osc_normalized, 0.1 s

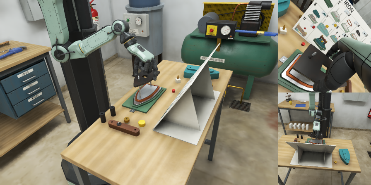R 199 391 948, 9 -6 -99, 54 84 0, 59, tips 19 4 149, 19 109 150, 8 54 76, -13 51 67. Base. Camera 1120 352 1433, -84 0 -54, 5 100 -7

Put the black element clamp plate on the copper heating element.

[-0.001, 0.001, -0.115, 0.000, 0.000, 0.000, 0.24, 0.000, 0.000, 0.000, 0.000, 0.000, 0.000, 0.000, 0.000, 0.000, 0.000, 0.000, 0.000, 0.000, 0.000, 0.000]
